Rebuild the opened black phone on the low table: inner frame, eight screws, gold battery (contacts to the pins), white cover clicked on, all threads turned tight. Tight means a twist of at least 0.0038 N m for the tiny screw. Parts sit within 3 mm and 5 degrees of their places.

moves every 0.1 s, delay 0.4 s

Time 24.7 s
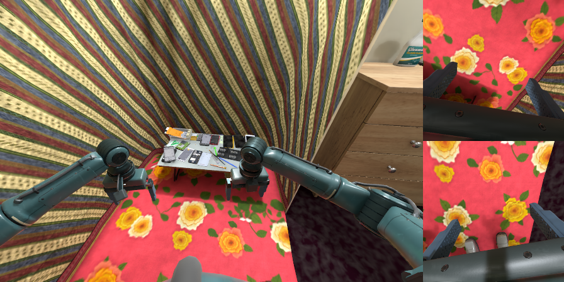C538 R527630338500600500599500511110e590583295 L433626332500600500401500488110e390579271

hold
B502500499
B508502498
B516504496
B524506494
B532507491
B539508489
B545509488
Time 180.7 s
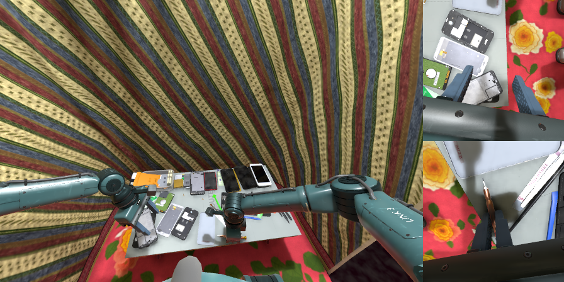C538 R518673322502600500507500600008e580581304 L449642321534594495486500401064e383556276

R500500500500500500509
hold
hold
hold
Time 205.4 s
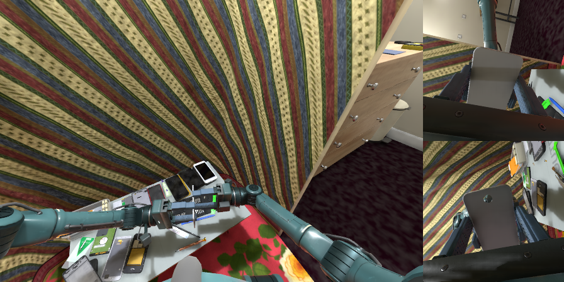C537 R483632333401500488500600499075e574608278 L487632324599499511501600502068e401577280

R512500501e509497501 L491502501500499502500
R525500503 L483505504501496504500
R531500504 L486514513503491510500
R530499503 L492523521504486517500
R530500503 L492527524504484521500
R527500503 L489529521503485524500
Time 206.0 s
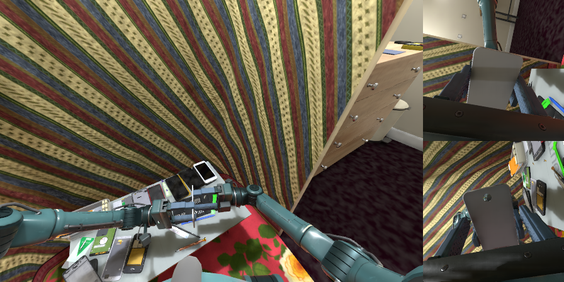C537 R485632333401500488500600499080e576608278 L486633324599500511500600502068e400577279

R518500502 L484531516502487526500
L481531511500489526500
L477531504498491527500
L473529497496494528500
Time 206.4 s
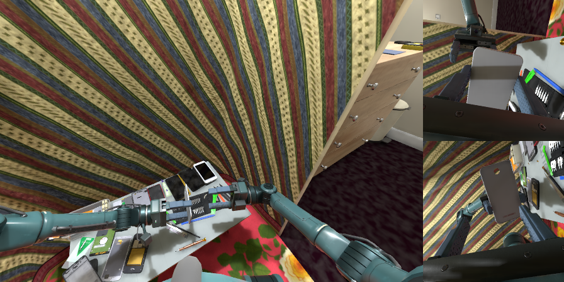C537 R499632335401500488500600500080e583606277 L481641332593520530477597505068e396575277

L471526490493497528500
L470524483491499527500
L469520477490501527500e507472519
L467516473488503526500e508472518
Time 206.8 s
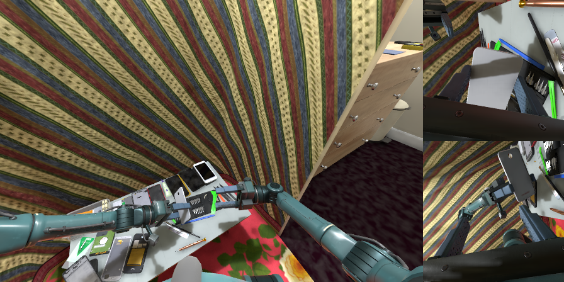C537 R503632335401500488500600499080e585606276 L472655336572554544441581498068e393574275

L467510469487505525500e508475515
L469506465486507523500e505479510
L473501467486507519500e501488504
L478499470487507515500e497494499
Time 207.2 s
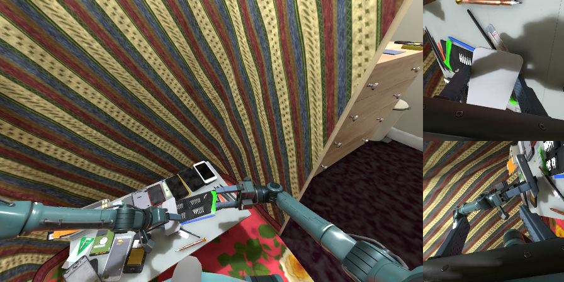C537 R503632336401500488500600499080e584606276 L460665329543583536414550488068e394565280

L482497473489506513500e496499497
L484496476490506511500e496502496
L490497486493504506500
hold
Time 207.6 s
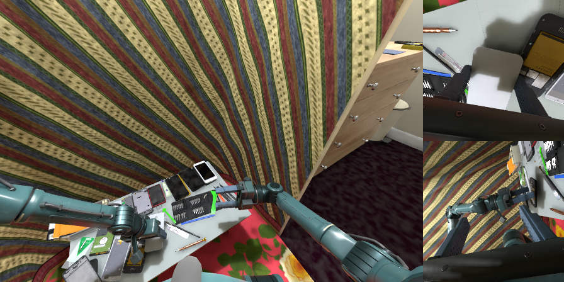C537 R503632336401500488500600499080e585606276 L446667315515598515402516490068e396556284

L500500500500500501500
hold
hold
hold
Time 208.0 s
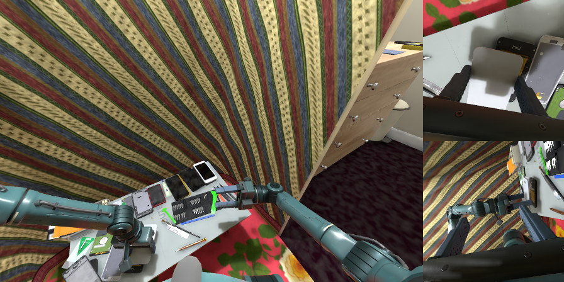C537 R503632336401500488500600499080e585605276 L440666305500600500400500497068e394556283

hold
L500501501
L501502501
L501501500
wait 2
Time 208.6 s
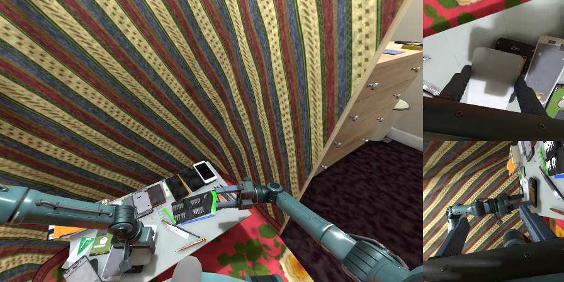C537 R503632336401500488500600499080e584606276 L440666305500600500400500497068e394556283

hold
L493505497500500499500e493507492
L487510493e487512485
L486512492e486513483
L488511493500501499500e489514484
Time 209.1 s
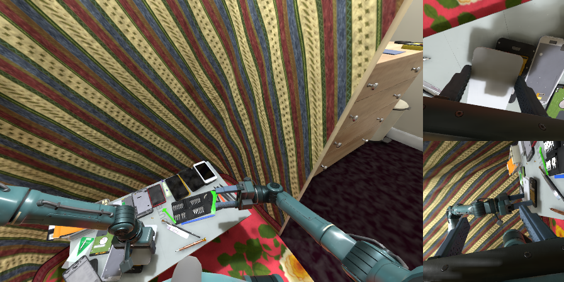C537 R503632336401500488500600499080e584606276 L440666305500600500400500497068e394556283

L491509495e492512487
L495507498e496508492
L498505499e498507495
L500504499e499507496
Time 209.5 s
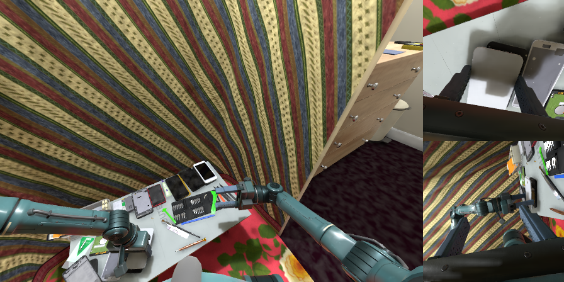C537 R503632336401500488500600499080e585606276 L436670303500600500400500497068e390560278

L500503500
L500501500500500500507
hold
L500501500
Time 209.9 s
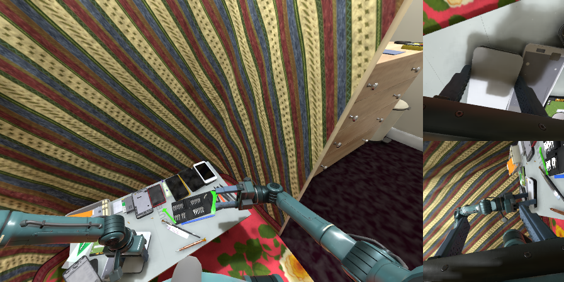C537 R504634336401500489500600499080e585607276 L433675302501600500400501498068e388566275

hold
L500500500
L500496500
L500491500
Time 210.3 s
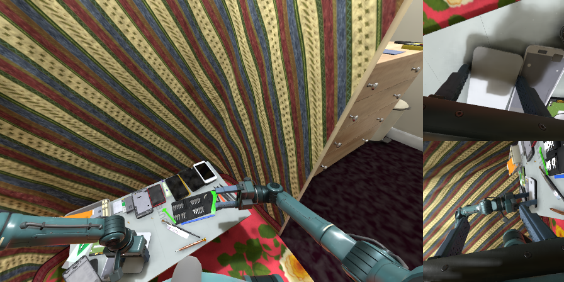C537 R503632336401500488500600499080e584606276 L433674302501600500400501498075e388566274

L500492500
hold
hold
hold
L500500500500500500465
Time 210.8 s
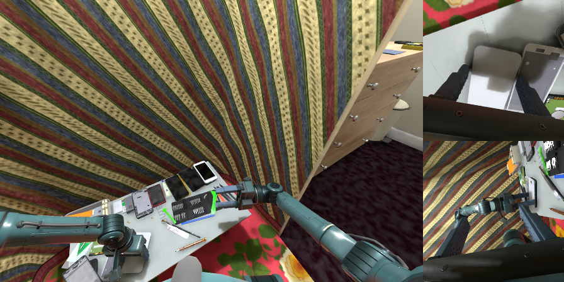C537 R503632336401500488500600499080e584606276 L433671302501600500400501498075e387564273

hold
hold
hold
hold
hold
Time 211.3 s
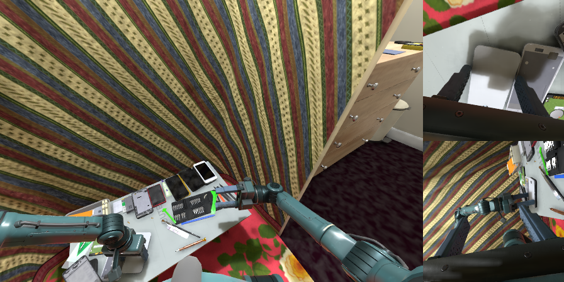C537 R503632336401500488500600499080e584606276 L433671302501600500400501498066e387564273

L500500507
L500500518500499501500
L500501519
L501503510
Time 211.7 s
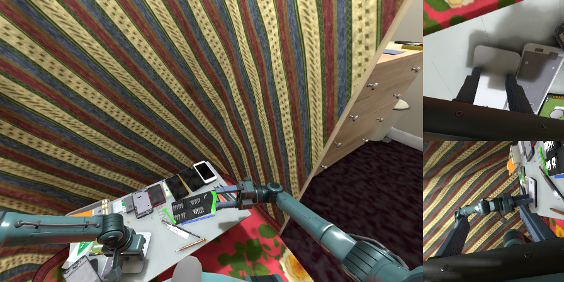C537 R503632336401500488500600499080e584606276 L433671302501600500400501498040e387564273

L500505502500499500500
L500505499
L500507498
L500509497
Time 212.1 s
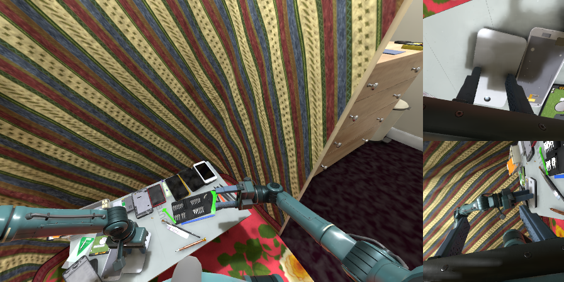C537 R503632336401500488500600499080e584606276 L433671307500600500400500497040e389564275

L501511496
L501513495
L501514495
hold
hold
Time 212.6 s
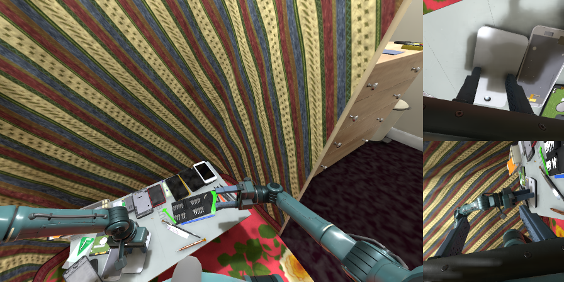C538 R503632337401500489500600500080e584605277 L432672310500600500400500497040e389565278

L501510496
L500506498
L500501499
L500496500500500500503
L500489500e498492501
L500481500500500500516e495486500
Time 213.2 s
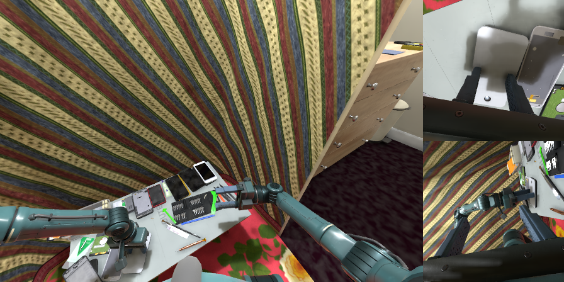C537 R502630339400500490500600500080e582603278 L431670313500600501400500498040e387563282

L500471500
L500461500500500499518
L500457500
L500460500
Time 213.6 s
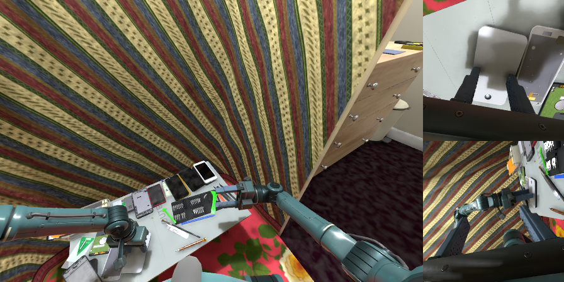C537 R503632336401500488500600499080e585605276 L433670308500600500400500496043e389564275

L500475500
L500492500
hold
hold
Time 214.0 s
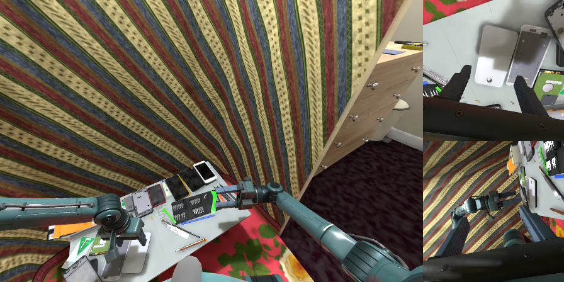C537 R503632336401500488500600499080e585605276 L433654308501600501400501496070e383555272

hold
hold
hold
hold
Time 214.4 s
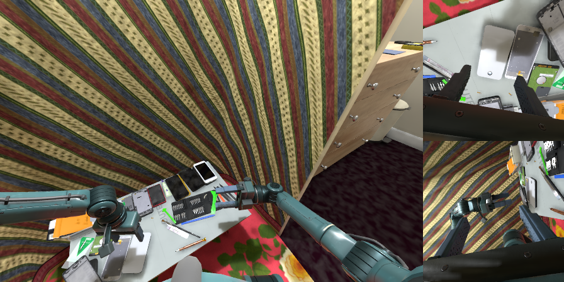C537 R503632336401500488500600499080e585606276 L433648308500600500400501496070e382552271

hold
hold
hold
hold
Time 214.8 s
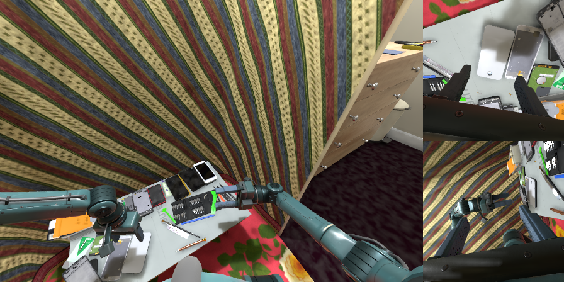C537 R503632336401500488500600499080e585606276 L433648308501600500400501496070e382552271

hold
hold
hold
hold
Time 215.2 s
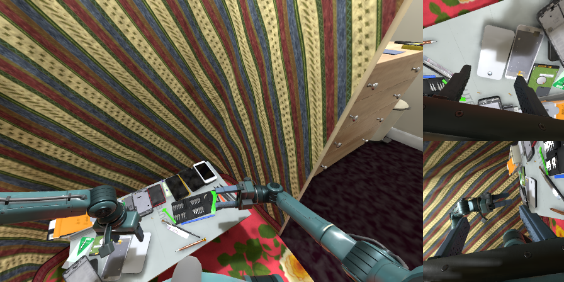C537 R503632336401500488500600499080e585606276 L433648308501600500400501496070e382552271

done
